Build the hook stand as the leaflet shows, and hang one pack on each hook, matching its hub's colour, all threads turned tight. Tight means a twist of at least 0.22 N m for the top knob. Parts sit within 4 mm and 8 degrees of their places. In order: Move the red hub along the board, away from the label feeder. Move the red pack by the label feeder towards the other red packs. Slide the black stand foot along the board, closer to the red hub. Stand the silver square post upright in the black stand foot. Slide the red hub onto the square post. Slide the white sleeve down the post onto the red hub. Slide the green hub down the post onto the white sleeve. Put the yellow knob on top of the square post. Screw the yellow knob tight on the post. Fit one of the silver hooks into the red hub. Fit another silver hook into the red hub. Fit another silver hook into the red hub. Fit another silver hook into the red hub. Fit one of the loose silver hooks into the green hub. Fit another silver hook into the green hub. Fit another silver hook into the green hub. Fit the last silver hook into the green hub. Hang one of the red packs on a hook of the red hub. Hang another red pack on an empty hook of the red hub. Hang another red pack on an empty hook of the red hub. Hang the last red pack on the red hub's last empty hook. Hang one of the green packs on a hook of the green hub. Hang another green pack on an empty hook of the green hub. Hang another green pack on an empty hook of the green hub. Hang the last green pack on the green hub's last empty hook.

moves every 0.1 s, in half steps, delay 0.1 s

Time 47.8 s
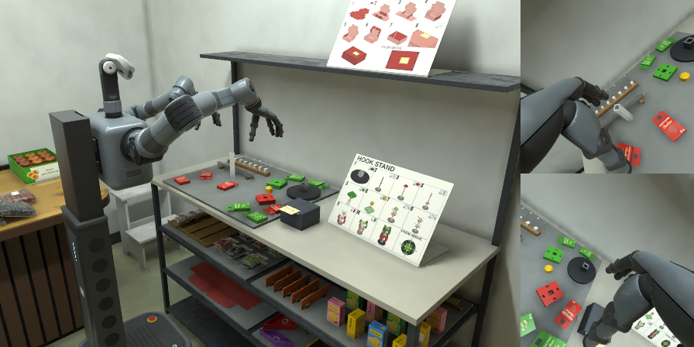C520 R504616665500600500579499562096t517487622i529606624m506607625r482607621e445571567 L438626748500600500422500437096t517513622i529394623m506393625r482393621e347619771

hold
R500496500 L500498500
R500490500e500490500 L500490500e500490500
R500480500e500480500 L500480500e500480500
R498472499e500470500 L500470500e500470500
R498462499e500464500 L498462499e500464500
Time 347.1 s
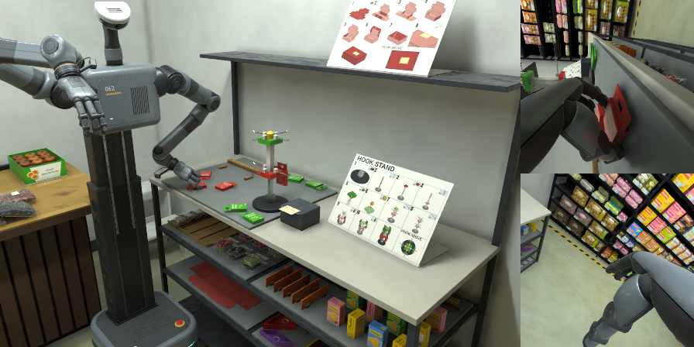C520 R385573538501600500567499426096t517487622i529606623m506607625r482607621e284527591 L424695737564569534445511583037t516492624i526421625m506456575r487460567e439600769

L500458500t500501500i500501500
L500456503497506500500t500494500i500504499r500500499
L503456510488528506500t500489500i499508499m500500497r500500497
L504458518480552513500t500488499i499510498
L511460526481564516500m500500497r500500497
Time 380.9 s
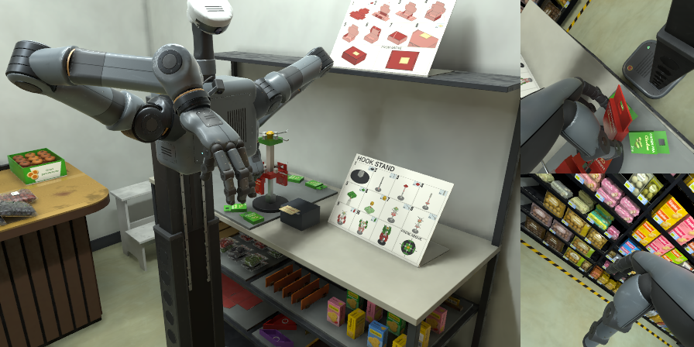C520 R485573431501600499567499426096t517487622i529606623m506607625r482607621e384528484 L491659650473585546452447570033t515488623i526421625m506455563r486457557e554543653

L588528446496502515500
L587526453501518526500
L586524464504536538500
L578514478505546546500
L566502495503546550500
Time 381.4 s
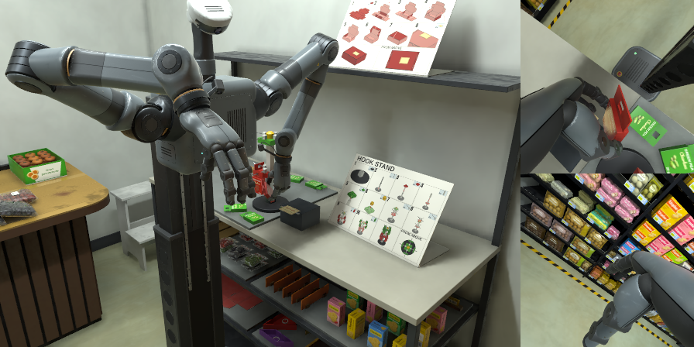C520 R485573431500600500567499426096t517487622i529606623m506607625r482607621e384528484 L514665640462574555485436576033t515487623i526421625m506455563r486457557e555532644

L560490510499546552500t503490500
L554484515492542554500
L554480521487538555500
L558478519477536555500
L561484515466532549500
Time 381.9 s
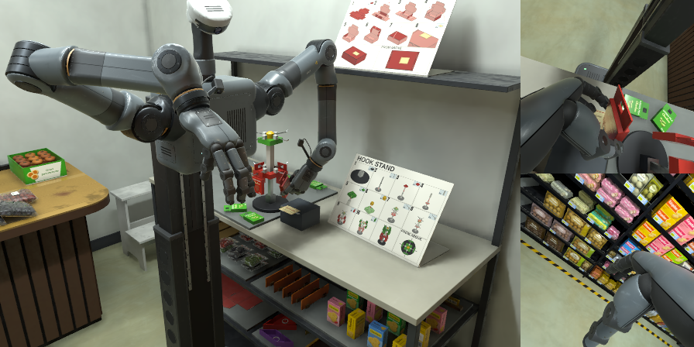C520 R485573431501600500567499426096t517487622i529606623m506607625r482607621e384528484 L530661644453560565544452576033t516488624i526422625m506455563r486457557e556539649

L557496520456526542500
L540514537454522528500
L518530553458518513500
L494530555476512502500
L479520544494506495500
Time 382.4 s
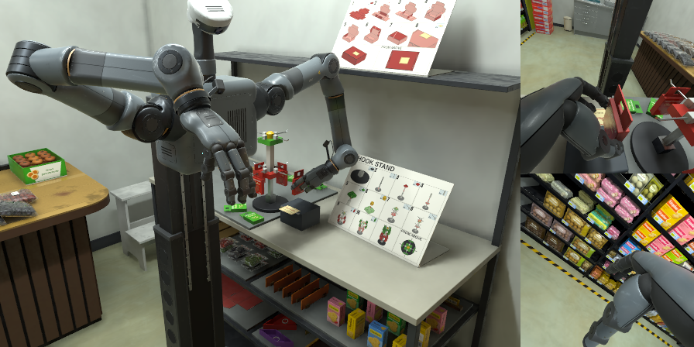C520 R486573431500600500567499426096t517487622i529606623m506607625r482607621e384528484 L539665653451570551565491575033t516488624i526422625m506455563r486457557e558549652

L479510532
L484504518
hold
L498500503
hold
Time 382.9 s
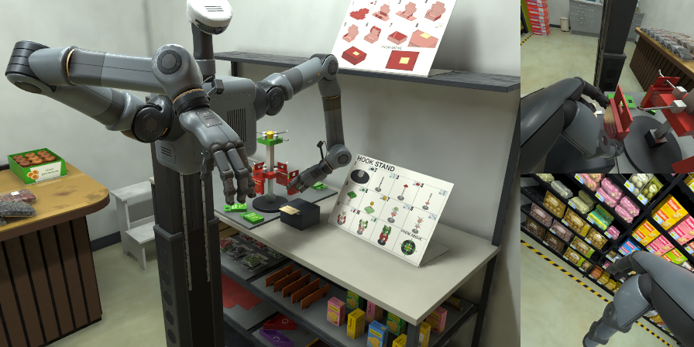C520 R485573431500600500567499426096t517487622i529606623m506607625r482607621e384528484 L535667658452571552566489575033t516488624i526422625m506455563r486457557e558549652

hold
L489502512503500500500
L476506522506500499500
L470508527506500499500
L470508530506500499500
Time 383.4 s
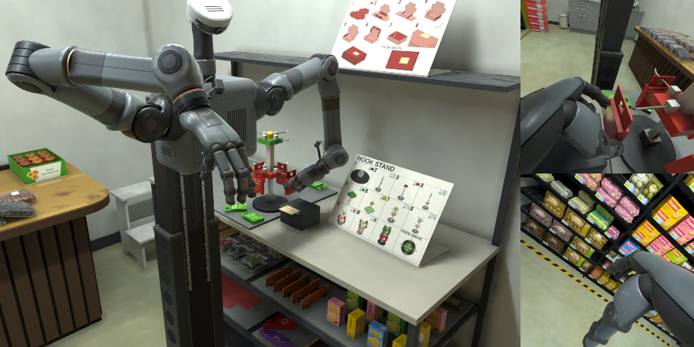C520 R485573431500600500567499426096t517487622i529606623m506607625r482607621e384527484 L531668662453570554566487574033t516488624i526422625m506455563r486457557e557549653

L469508532
L472510531
L477512525
L482512517t501489499
L490506510
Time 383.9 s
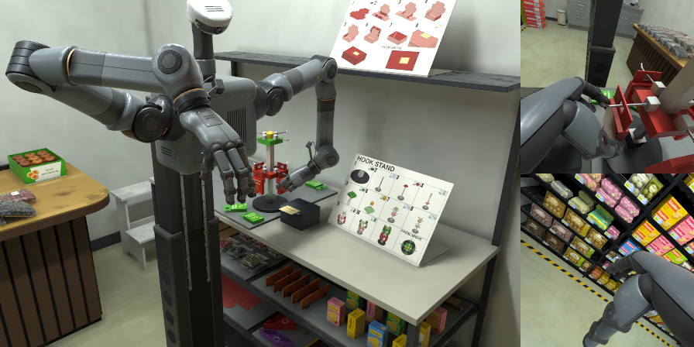C520 R485573431500600500567499426096t517487622i529606623m506607625r482607621e384528484 L524671669453569555565486574033t516488624i526422625m506455563r486457557e557552654

L498502503
hold
hold
hold
L500502500t501492499i499508499
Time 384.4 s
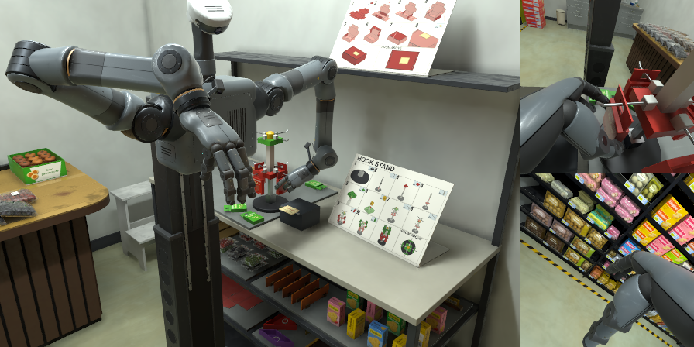C520 R485573431500600500567499426096t517487622i529606623m506607625r482607621e384528484 L524671670453569555566486574033t516488624i526422625m506455563r486457557e557552654

Lt501497500i500503500
L500504500t500501500i500499500
L500504500t500501500
L500504500t499502500i500498500
L501502498t500502500i500498500
